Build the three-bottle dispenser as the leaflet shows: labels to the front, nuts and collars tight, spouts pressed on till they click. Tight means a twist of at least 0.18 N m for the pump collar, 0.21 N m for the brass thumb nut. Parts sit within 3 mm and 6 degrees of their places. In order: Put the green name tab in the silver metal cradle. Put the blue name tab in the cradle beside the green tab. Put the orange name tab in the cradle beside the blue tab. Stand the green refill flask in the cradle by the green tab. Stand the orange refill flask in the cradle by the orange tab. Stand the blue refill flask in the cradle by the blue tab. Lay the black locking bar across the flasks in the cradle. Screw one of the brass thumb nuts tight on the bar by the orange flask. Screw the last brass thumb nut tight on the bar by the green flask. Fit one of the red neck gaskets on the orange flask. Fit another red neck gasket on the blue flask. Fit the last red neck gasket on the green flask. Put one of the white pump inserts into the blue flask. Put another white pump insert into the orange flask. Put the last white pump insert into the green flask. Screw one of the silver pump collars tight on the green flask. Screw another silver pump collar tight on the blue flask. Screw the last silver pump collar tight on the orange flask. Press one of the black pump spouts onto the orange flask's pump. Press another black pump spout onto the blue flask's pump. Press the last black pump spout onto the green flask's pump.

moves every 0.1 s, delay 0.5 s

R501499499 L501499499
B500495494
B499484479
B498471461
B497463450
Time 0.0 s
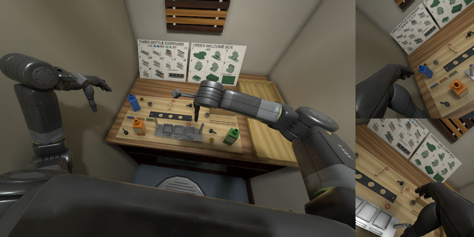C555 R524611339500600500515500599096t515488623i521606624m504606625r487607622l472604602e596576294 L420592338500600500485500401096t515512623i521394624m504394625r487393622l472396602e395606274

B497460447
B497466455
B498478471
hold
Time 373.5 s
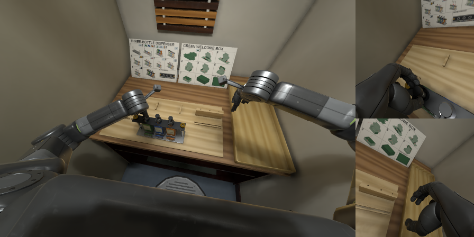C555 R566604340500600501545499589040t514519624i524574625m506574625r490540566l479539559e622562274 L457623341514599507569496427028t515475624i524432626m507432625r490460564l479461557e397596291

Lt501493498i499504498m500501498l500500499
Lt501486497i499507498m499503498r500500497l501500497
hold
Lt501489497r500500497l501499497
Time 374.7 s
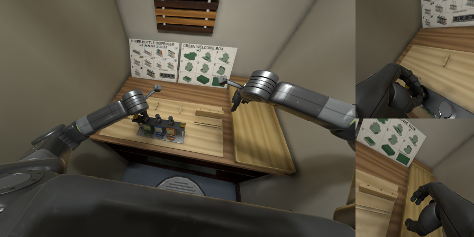C555 R566604340500600501545499589040t514519624i524574625m506574625r490540566l479539559e622562274 L457623341514599507569496427016t514470624i524438626m506439625r490460561l479461555e397596291

Lt501494499i499504499m500502500
Lt501500500i500500501m500501500r500501501l500500501
Lt500501500i500499500m500499500
Lt500502500i500499500m500498500
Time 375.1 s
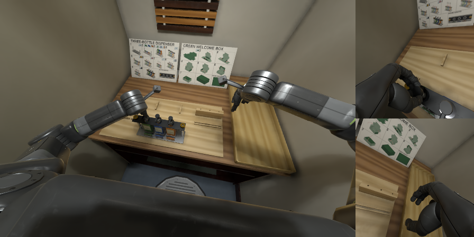C555 R566604340500600501545499589040t514519624i524574625m506574625r490540566l479539559e622562274 L457623341514599506564496423016t515470624i524438626m506439625r491459558l479460552e395595290

Li500498499m500497499
Lt500502500i500497500m500497500
Lt500503500i500494500m500495500r500500502l500500502
Lt500502500i500496500r500500503l501502503
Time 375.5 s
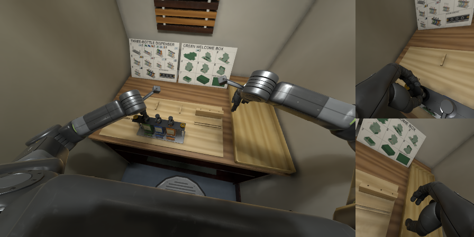C555 R566604340500600501545499589040t514519624i524574625m506574625r490540566l479539559e622562274 L457623341515599506563496422018t515471624i524437627m506439625r491460558l479460552e395595289

Li500498499r500501503l501502503
Ll501501503
Lm500499500r499500502l500500502
hold
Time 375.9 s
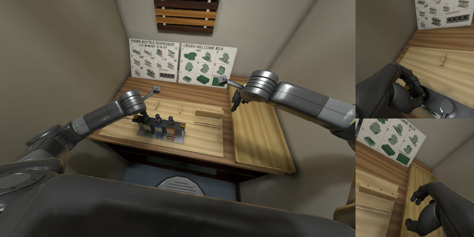C555 R566604340500600501545499589040t514519624i524574625m506574625r490540566l479539559e622562274 L457623341515599506563495422023t515473624i524435626m506436625r491460559l478460553e395595289

Lr500500502l500500502
Lr500500502
hold
Lt500497500i500502500m500502500r500499502
Lt500495500i500504500m500505500
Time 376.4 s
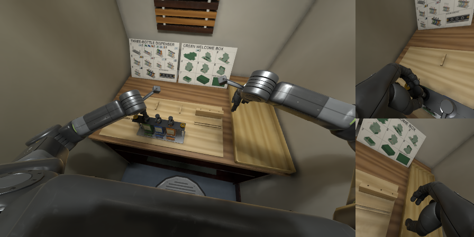C555 R566604340500600501545499589040t514519624i524574625m506574625r490540566l479539559e622562274 L457623341515599506563495422028t515475624i524432625m506432625r490461563l479461558e395595289

Lt500495500i500504500
Lt500495500i500504500m500505500
Lt500496500i500504500m500505500
Lt500501500i499500500m500505500
Lt501497499i499501500m500501500
Lt501490497i499504499m500502498r500500499l500499499
Lt501487497i500505499m500503498r500500497l501500497
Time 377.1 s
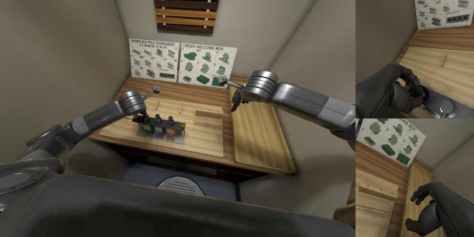C555 R566604340500600501545499589040t514519624i524574625m506574625r490540566l479539559e622562274 L457623341515599506563495422020t515470625i524435625m506436625r490460566l479461559e395595289

Li500506498l501500497
Lt501490497i499506498m500504498r500500497l501500497
L500499500500503500500r500500497l500500497
L500499500500506500500r500500497
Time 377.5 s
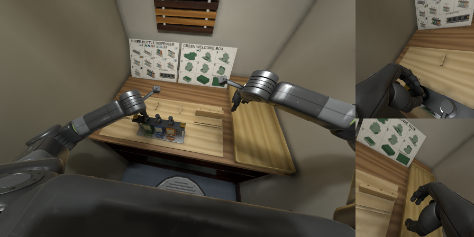C555 R566604340500600501545499589040t514519624i524574625m506574625r490540566l479539559e622562274 L457623341515599506563495422018t515470625i523436626m506439626r490460566l479461559e395595289

L500499499500507500500r500500497l500499498
L500498499500508500500
L500499499500507500500m500504499r500499497l500499498
L500499500500506499500
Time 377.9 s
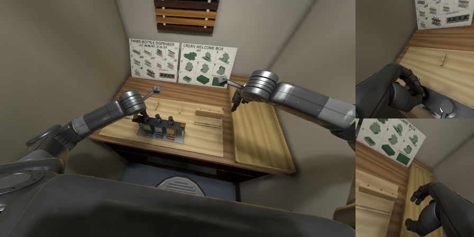C555 R566604340500600501545499589040t514519624i524574625m506574625r490540566l479539559e622562274 L457623341515599506563495422016t515468624i524436625m506438625r490460562l479461556e395594289

hold
Lt501493498i499504499m500503499l500499499
Lt500498500i500502500m500501500l500499500
Lt500501500i500499500m500499500r500500501l500500501
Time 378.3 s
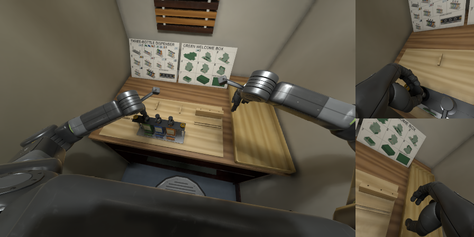C555 R566604340500600501545499589040t514519624i524574625m506574625r490540566l479539559e622562274 L457623341515599504554495416016t515468624i524436625m506439625r491460559l479460553e392593288

Lt500501500i500499500m500499500
Lt500501500i500498500m500498500
Lt500502500i500497500m500497500
Lt500504500i500496500m500496500
